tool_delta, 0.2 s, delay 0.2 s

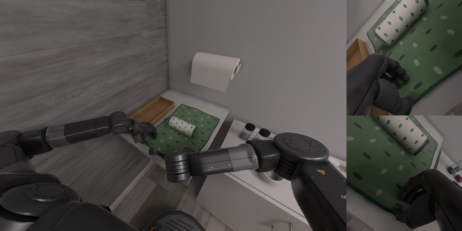R 42 523 244, 0 100 -1, 47 1 88, 21, tips 15 28 124, 21 64 125, 4 64 125, -12 65 122, -28 67 109. L -133 523 378, 0 100 -1, -73 0 -68, 28, tips 14 -23 125, 21 -67 125, 4 -66 125, -13 -63 122, -27 -67 109. Base. Head 22 40. Camera 1388, -1 67 74, 100 1 0

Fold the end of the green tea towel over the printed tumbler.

R499509503500500500490t500503500i500494500m500493500r500492500l500492500 L500492503500500500486t500492500i500508500m500507500r500510500l500508500 B500500500 E499500
